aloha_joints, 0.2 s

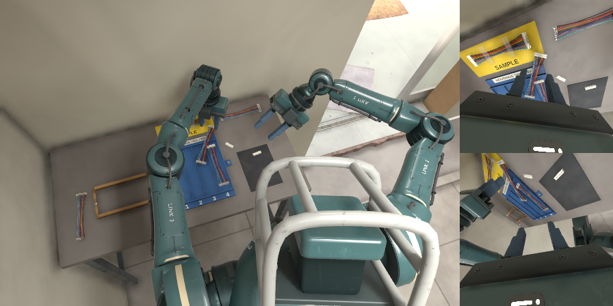R joints 85 51 -81 100 -56 66 76, 451 -100 967, -9 72 -69, -57 -61 -55, 46. L joints 92 -2 -103 38 102 -90 8, 585 37 866, -9 6 -99, -52 -85 -1, 38. Torso joints 320. Base. Camera -9 158 1812, 44 -14 -89, -30 -95 1
[1.604, -0.040, -1.792, 0.656, 1.775, -1.572, 0.136, 0.35, 1.488, 0.899, -1.410, 1.754, -0.970, 1.157, 1.320, 0.41, 0.320, 0.000, 0.000, 0.000]

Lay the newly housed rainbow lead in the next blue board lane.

[1.563, -0.030, -1.797, 0.680, 1.747, -1.523, 0.153, 0.35, 1.488, 0.899, -1.410, 1.754, -0.970, 1.157, 1.320, 0.41, 0.320, 0.000, 0.000, 0.000]
